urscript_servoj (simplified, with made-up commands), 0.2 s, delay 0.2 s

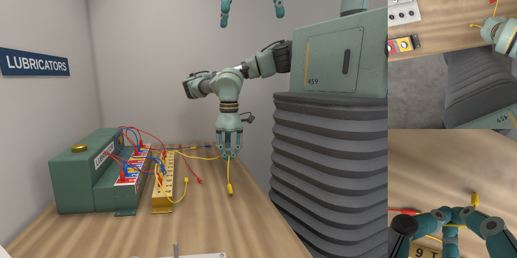R joints 69 41 -84 136 113 -118 72, 332 -156 122, 0 0 -100, 47 88 0, 0, tips 0 -8 147, 4 1 147, -6 0 148. L joints 129 9 -84 85 -98 129 -53, 383 -21 518, 0 0 -100, 0 -100 0, 142, tips 0 82 147, 71 -41 147, -71 -41 147. Torso joints 478. Base. Camera 713 440 384, -39 -89 -23, -91 40 -3
right: servoj([1.2078, 0.7144, -1.4723, 2.3816, 1.9690, -2.0571, 1.2493])
right: rq_move(255)
right: set_thumb([0.000, -0.008, 0.147])
right: set_index([0.004, 0.001, 0.147])
right: set_middle([-0.006, 0.000, 0.148])
left: servoj([2.2562, 0.1499, -1.4739, 1.4878, -1.7040, 2.2486, -0.9273])
left: rq_move(0)
left: set_thumb([0.000, 0.082, 0.147])
left: set_index([0.071, -0.041, 0.147])
left: set_middle([-0.071, -0.041, 0.147])
set_torso([0.478])
set_base([0.000, 0.000, 0.0000])

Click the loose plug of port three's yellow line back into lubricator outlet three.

right: servoj([0.9850, 0.8605, -1.3651, 2.2104, 1.7505, -1.9443, 0.8553])
right: rq_move(155)
right: set_thumb([0.000, 0.026, 0.121])
right: set_index([-0.034, -0.020, 0.104])
right: set_middle([0.036, -0.021, 0.103])
left: servoj([2.2556, 0.1514, -1.4742, 1.4889, -1.7042, 2.2483, -0.9279])
set_base([0.000, 0.000, 0.0004])
